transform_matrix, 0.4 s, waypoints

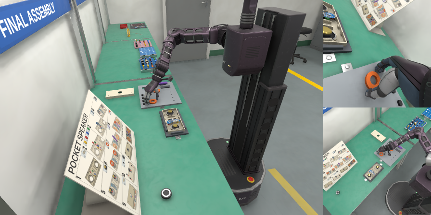R 527 -59 15, 0 0 -100, 85 53 1, 55, tips 13 6 105, 20 73 106, 5 73 105, -8 33 55, -18 32 50. Base. Camera 590 924 624, -10 -82 -56, -99 15 -5
matrix: -0.525 0.851 0.004 0.527 0.851 0.525 0.004 -0.059 0.001 0.006 -1.000 0.015; gripper: 0.055; thumb: 0.013 0.006 0.105; index: 0.020 0.073 0.106; middle: 0.005 0.073 0.105; ring: -0.008 0.033 0.055; little: -0.018 0.032 0.050
base: 0.000 0.000 0.000

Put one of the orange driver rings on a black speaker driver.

matrix: -0.525 0.851 0.005 0.527 0.851 0.525 0.004 -0.059 0.001 0.006 -1.000 0.013; gripper: 0.049; thumb: 0.013 0.010 0.105; index: 0.020 0.069 0.106; middle: 0.005 0.068 0.105; little: -0.017 0.033 0.050
